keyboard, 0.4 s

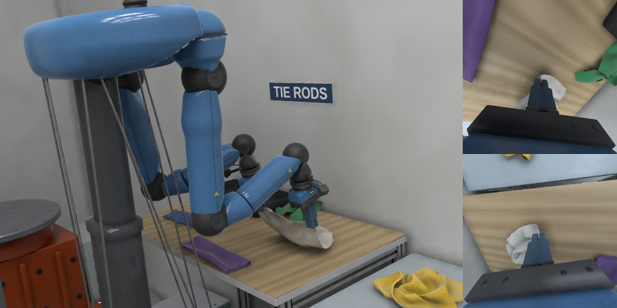R 189 571 1527, 17 98 13, -70 21 -68, 2. L 43 562 1694, 16 98 13, 58 -20 79, 3. Base. Camera 1544, -2 22 98, 100 9 0

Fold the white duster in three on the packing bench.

R> d2 r53 w33 i8 e4 l8 x2 L> d5 r47 w40 i9 e9 l7 x3
